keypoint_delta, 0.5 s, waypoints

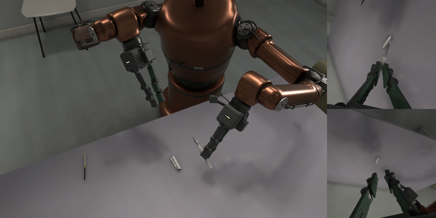R -27 624 563, 37 80 -47, 59 18 79, 25. L 145 741 423, -47 78 -42, 53 63 56, 10. Camera 1585, 0 77 64, 100 1 0

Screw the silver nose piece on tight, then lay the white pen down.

R500500500 L487500483538511492537529512
